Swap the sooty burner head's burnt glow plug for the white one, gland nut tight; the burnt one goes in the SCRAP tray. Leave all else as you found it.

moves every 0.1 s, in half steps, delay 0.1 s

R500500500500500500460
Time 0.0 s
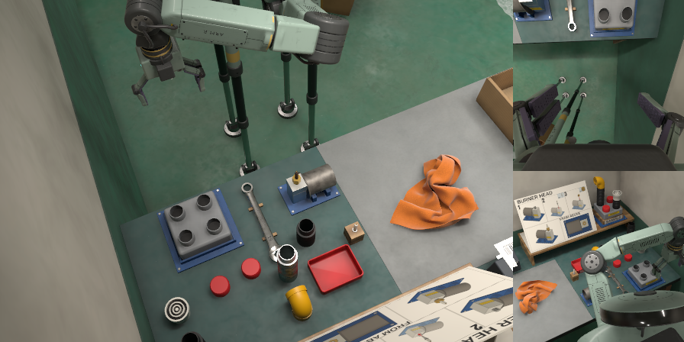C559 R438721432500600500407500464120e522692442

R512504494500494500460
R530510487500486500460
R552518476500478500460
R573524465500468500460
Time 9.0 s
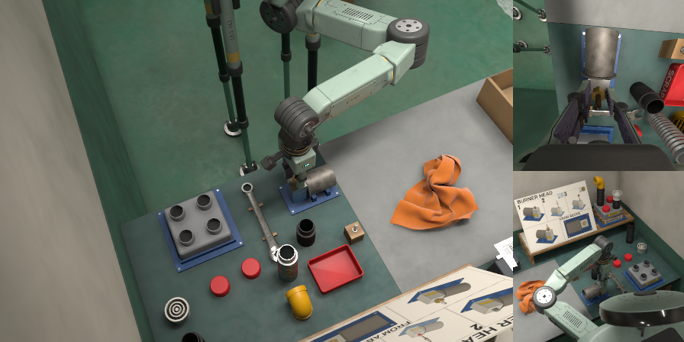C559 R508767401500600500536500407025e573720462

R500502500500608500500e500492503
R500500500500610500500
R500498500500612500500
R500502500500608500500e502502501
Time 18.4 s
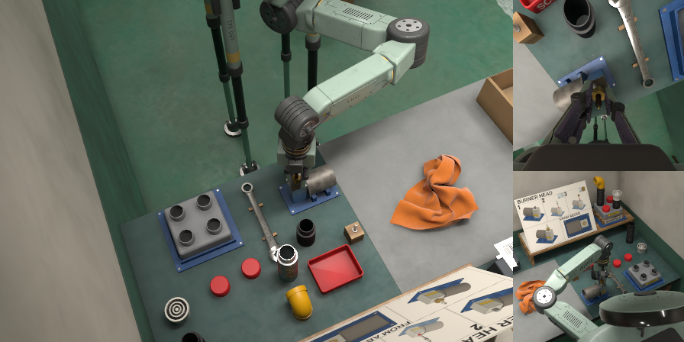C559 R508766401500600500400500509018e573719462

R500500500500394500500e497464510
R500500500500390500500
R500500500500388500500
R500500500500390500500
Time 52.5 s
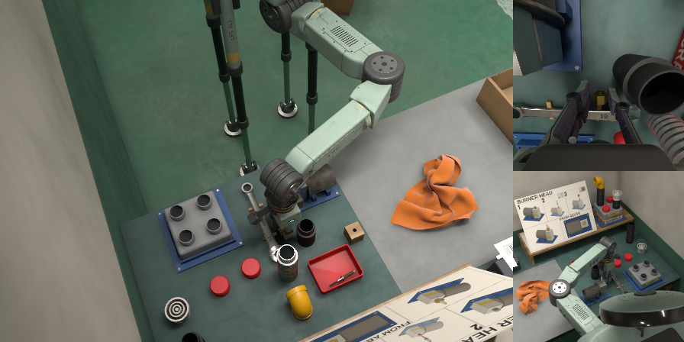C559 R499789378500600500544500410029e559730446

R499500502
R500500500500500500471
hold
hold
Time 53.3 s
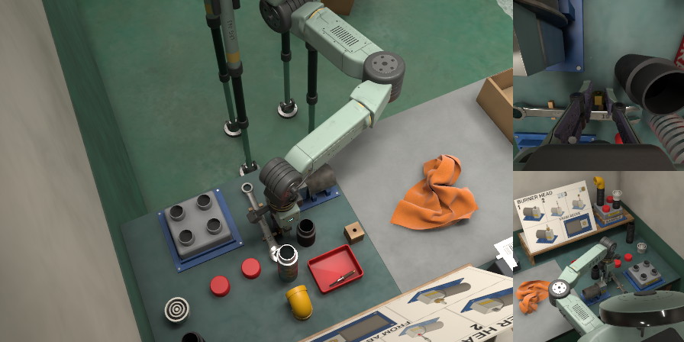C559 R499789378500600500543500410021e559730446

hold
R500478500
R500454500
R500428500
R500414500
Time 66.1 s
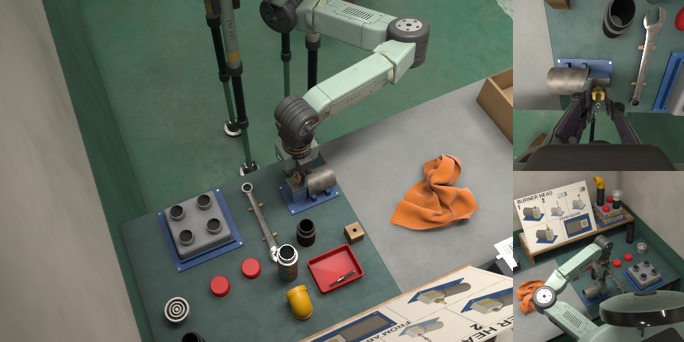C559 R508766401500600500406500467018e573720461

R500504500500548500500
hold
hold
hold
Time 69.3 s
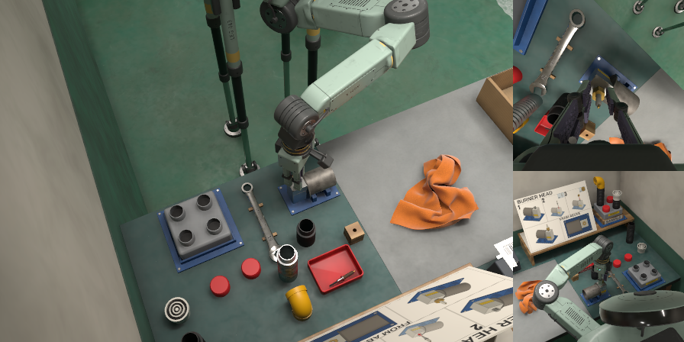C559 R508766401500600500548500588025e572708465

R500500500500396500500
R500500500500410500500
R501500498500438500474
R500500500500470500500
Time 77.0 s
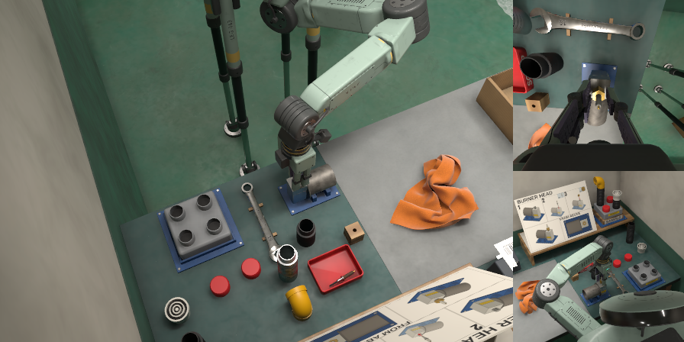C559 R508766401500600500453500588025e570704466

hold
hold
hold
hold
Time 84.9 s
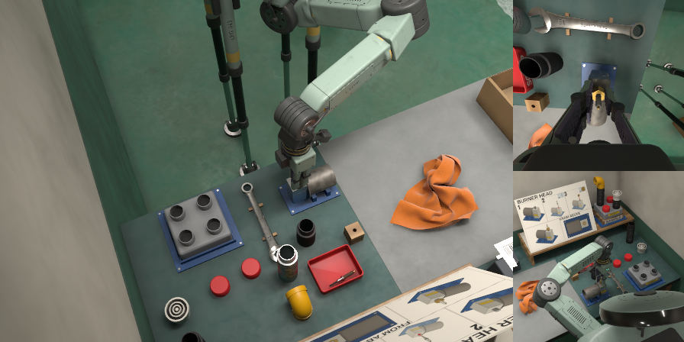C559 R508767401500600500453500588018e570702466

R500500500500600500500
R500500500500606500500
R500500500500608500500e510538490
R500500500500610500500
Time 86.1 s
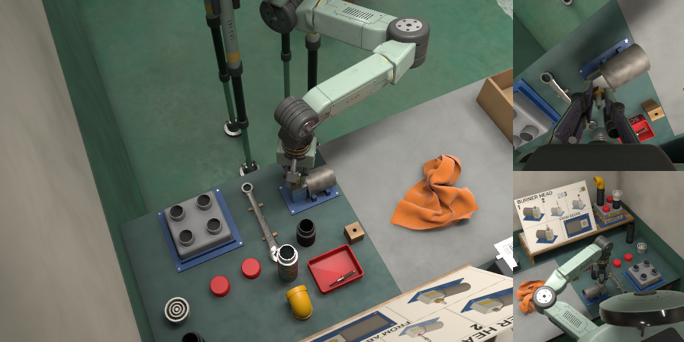C559 R508767401500600500599500483018e573721461

R500500500500610500500
R500500500500608500500
R500500500500610500500e499492502
R500500500500608500500
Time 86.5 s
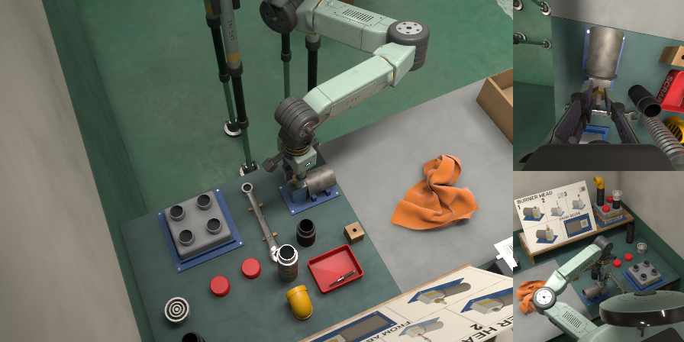C559 R508767401500600500544500410018e573722461

R500500500500608500500
R500500500500610500500e500506497
R500500500500608500500e501482506
R500500500500608500500
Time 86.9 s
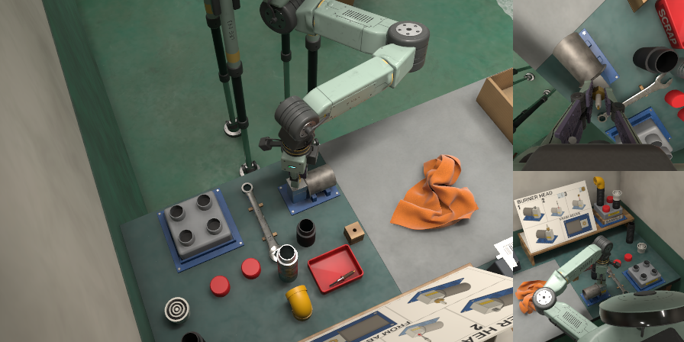C559 R508767401500600500464500407018e573721461

R501500498500610500500
R500500500500608500500e500500500
R500500500498596499500e501484506
R500500500500580500500
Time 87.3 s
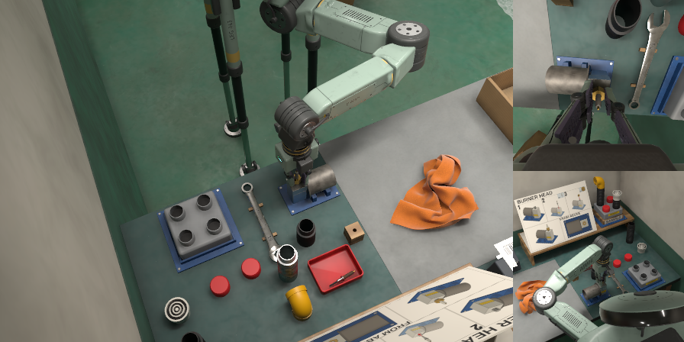C559 R508767401500600500412500453018e573721461

R501500498500548500500
hold
hold
hold
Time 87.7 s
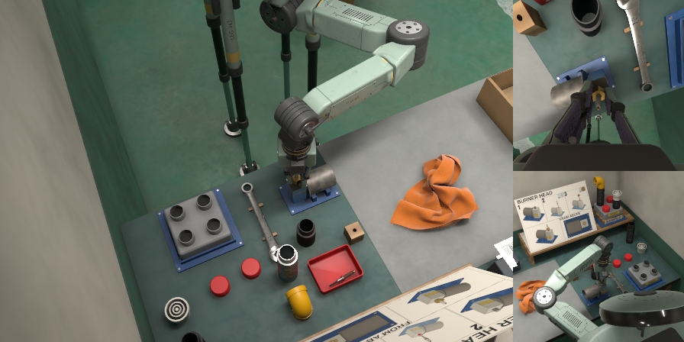C559 R508767401500600500400500499018e573721461

R500500500499502502513
hold
hold
hold
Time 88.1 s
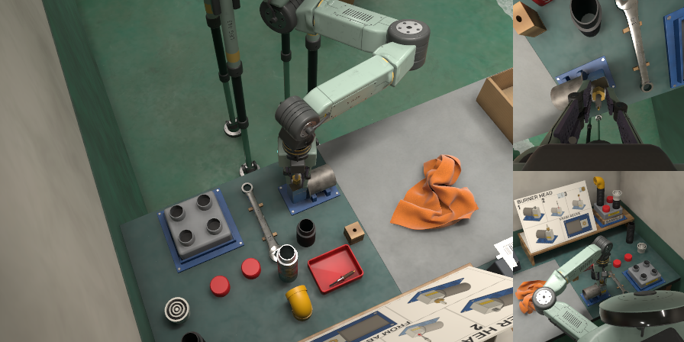C559 R508767401500600500400500499024e573721462

hold
hold
R500490500
R500472500
R500446500
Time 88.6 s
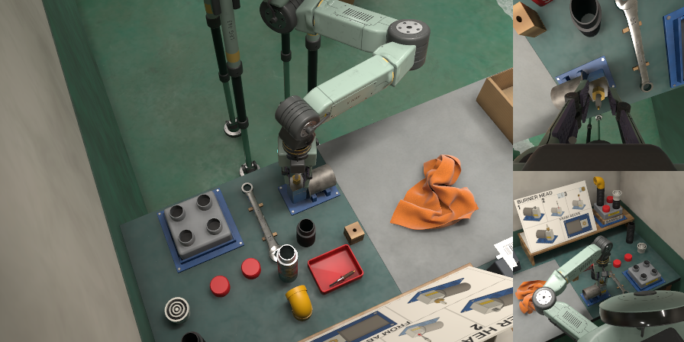C559 R508766401499600500400499500032e573721462

R500424500
R489424494501494498500
R471436481501486498500
R451470469500476500512
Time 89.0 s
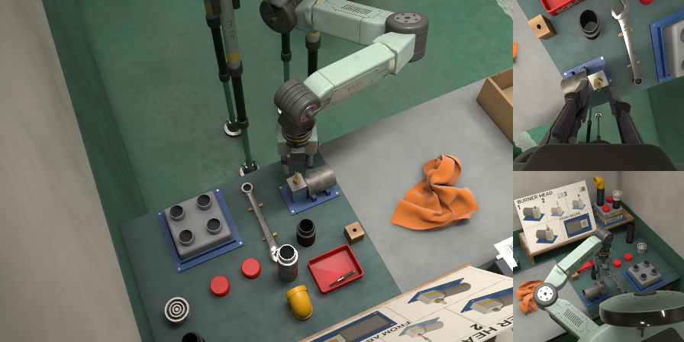C559 R507752401500600500400500498032e570713461

R435516460500468500500
R429546455500466500500
R431560459500468500500
R445562467497474500500
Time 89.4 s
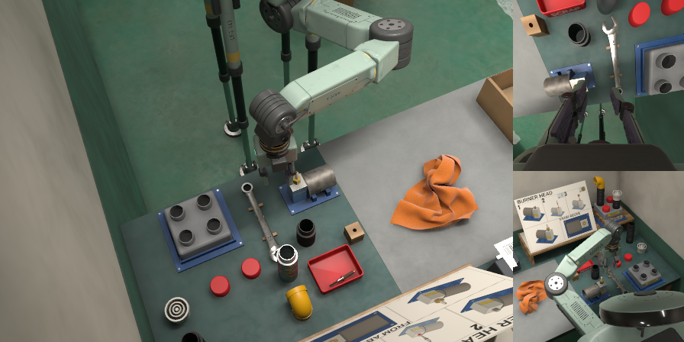C559 R494752392500600501403500476043e559710451

R461564476497480500500
R475566484499486502500
R487566490500492500500
R494556495
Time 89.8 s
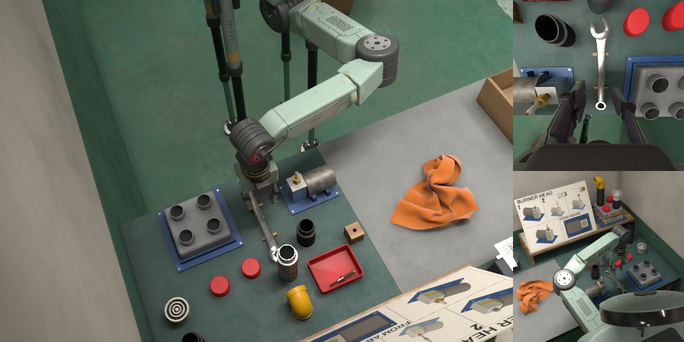C559 R485766386500600500408500461044e553716445

R496542499
R500526500
R502510501499500502500
hold
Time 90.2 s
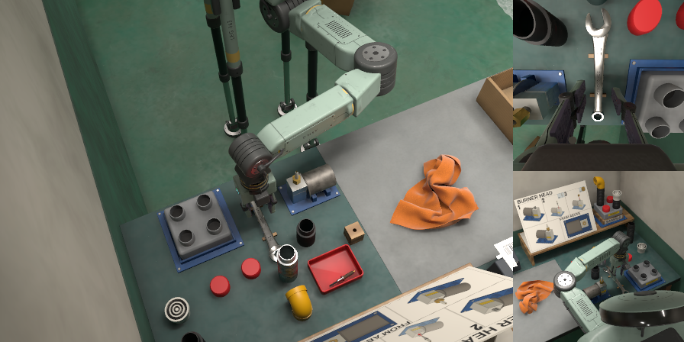C559 R484776386500600500408501460044e553720443

hold
R498500499
hold
R500502500500500500496
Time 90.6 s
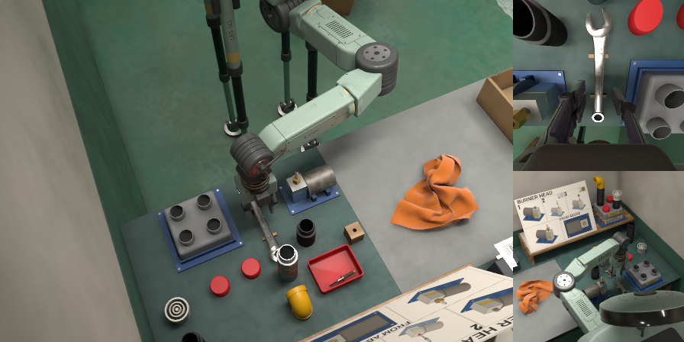C559 R484776386500600500408500460044e554720444

R500516500
R499530502
R499542502
R500546500
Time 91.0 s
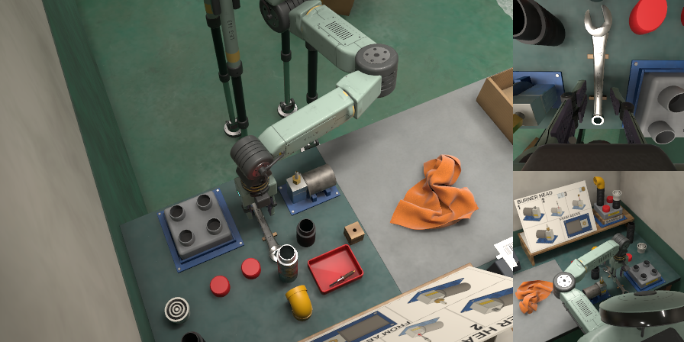C559 R484779386500600500408500460040e554722443

R500542500
R500530500
R500514500
hold
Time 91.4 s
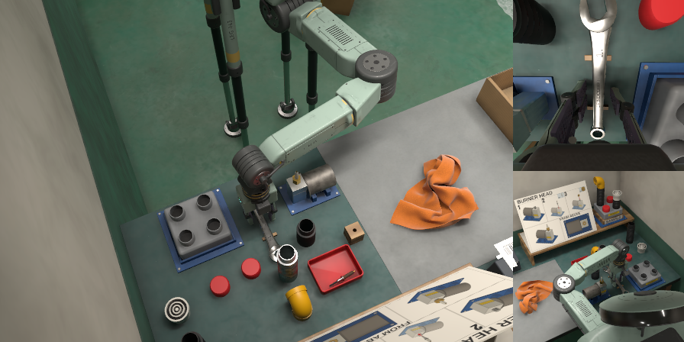C559 R484788386500600500408500460040e554726443

hold
R500500500500500500460
hold
hold
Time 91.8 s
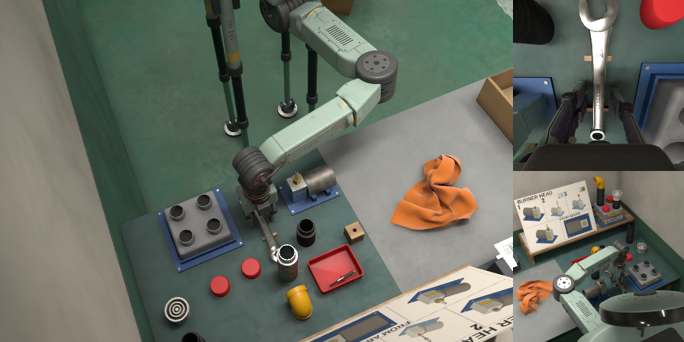C559 R484789386500600500408500460037e554726443

hold
hold
hold
hold
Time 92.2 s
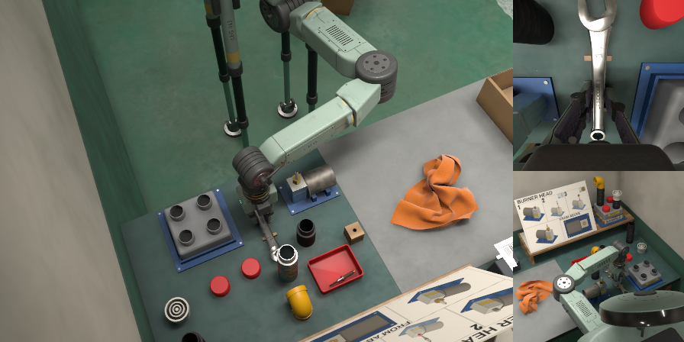C559 R484789386500600500408500460019e554726443

hold
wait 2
R500480500
R500458500
R500432500500498500500
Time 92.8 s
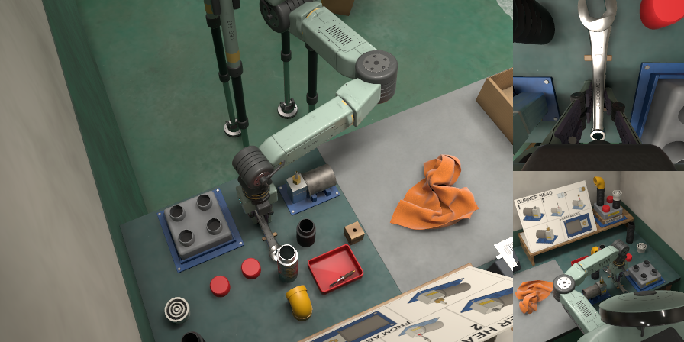C559 R484788386500600500408500460019e554726443

R497416500500490500500
R490414503500466500500
R485424504501440498500
R481450506503418500500
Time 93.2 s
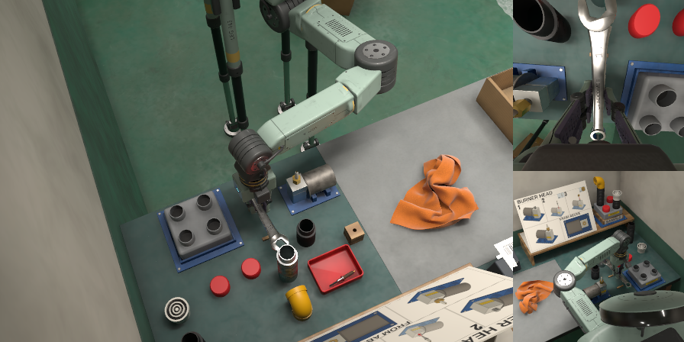C559 R484773386499600500411500454019e553717444

R478480506503408500500
R476496505503402500500
R475498507503400500500
R478498506501404498500
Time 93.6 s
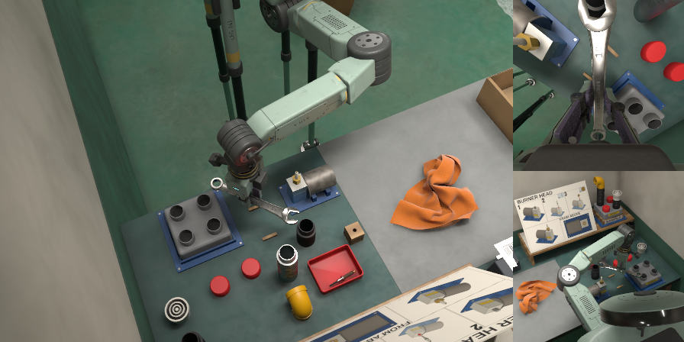C559 R478764387500600502464502407019e548710443

R479502505501416498500
R485510504502442501500
R493518502500470500500e497494500
R499514502500488500500
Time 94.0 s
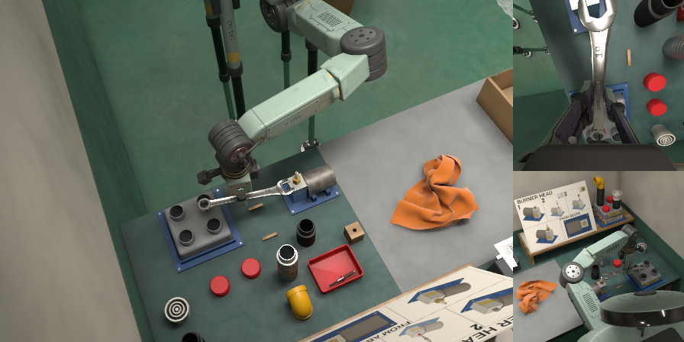C559 R474765388499600503520503402019e545707443

hold
hold
hold
R511498506
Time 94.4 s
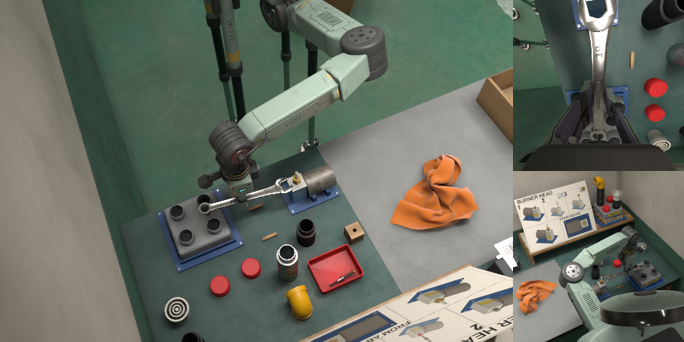C559 R474767388498600503529503404019e545706443

R520500510
R523500512500502500500
R522500514e521512508
R525500513e522520507
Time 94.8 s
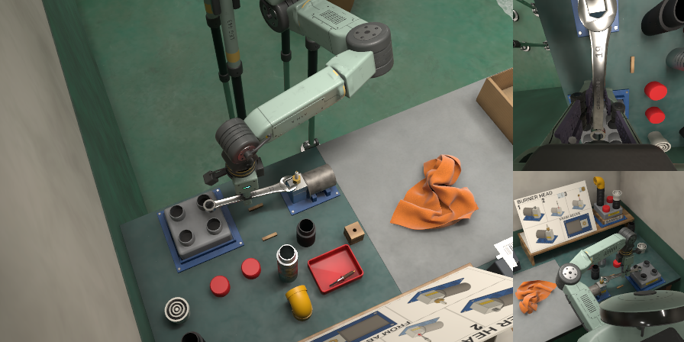C559 R477767390498600502528503404019e549706445

R522498511e521518505
R512498507e510508503
Re503504500
hold
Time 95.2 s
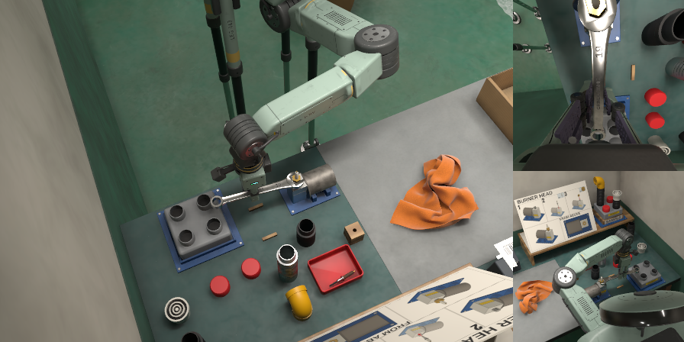C559 R481767392498600503528503404019e553709447

hold
R496498515500516500500
R493498532500534500500
R493498550500550500500
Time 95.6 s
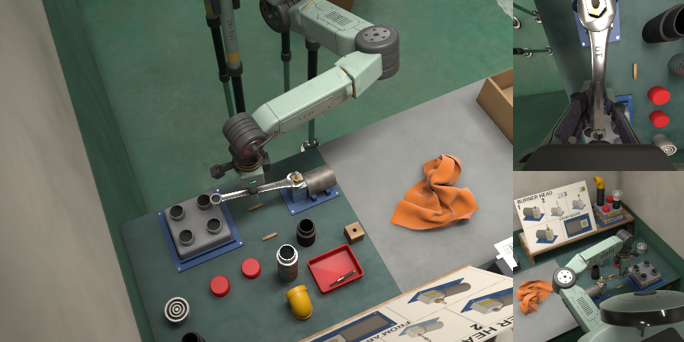C559 R480767394499600502520503402019e553710447

R499498562501562498500
R506498566501566498500
R513498567503568500500
R523498567504568498500
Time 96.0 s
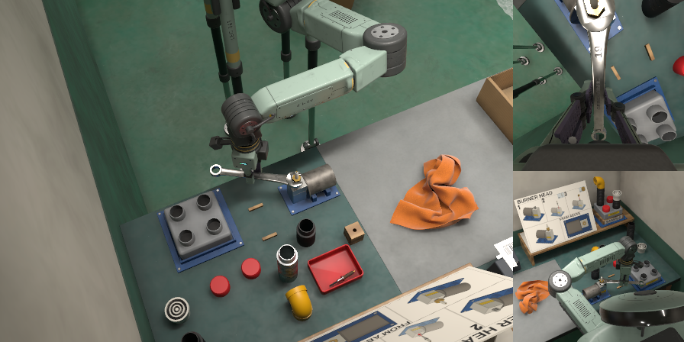C559 R480767406500600501476501403019e558711449

R530498564504568498500
R539498559504568498500
R546498556504568498500
R553500549502570497500
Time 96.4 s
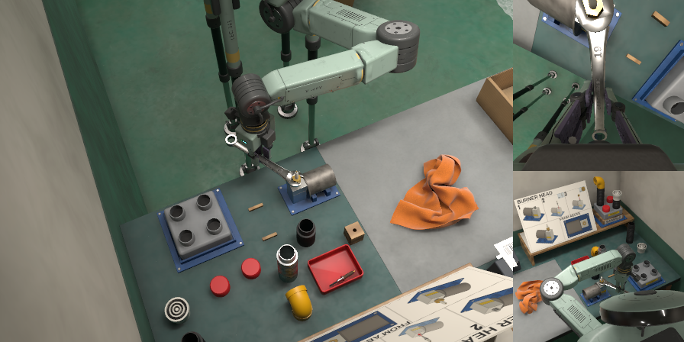C559 R485767417500600501438501422019e566715455

R558500543504568495500
R564500535504568495500e541494553
R567500530504566495500e540490557
R559500521502554494500e534504545
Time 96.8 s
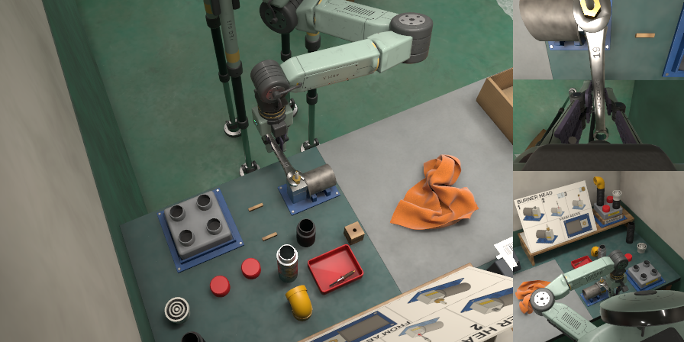C559 R496767427501600500406501466020e575718465

R546500512502538494500e522500531
R531500508502522494500e512488521
R521500505
hold
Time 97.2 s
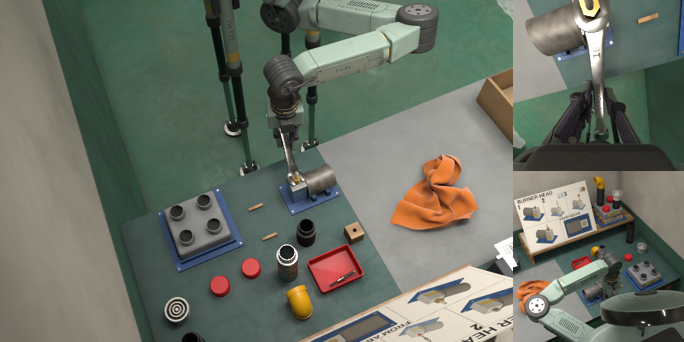C559 R502767428500600500401500487020e580718472

hold
R502500501502488494500
R490500500502476494500
R486500502502482497500
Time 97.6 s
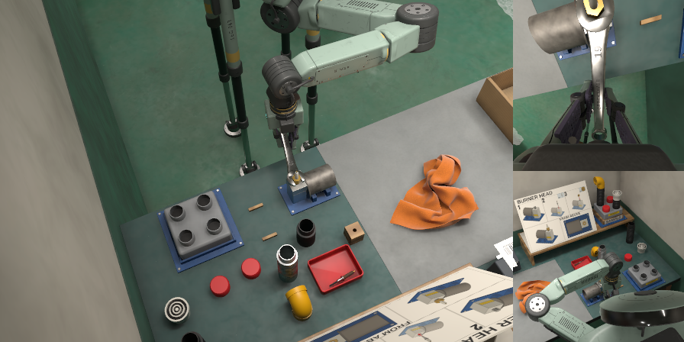C559 R502767429502600500401502484019e579717471

R489498512
R487498525
R481498539
R479500542
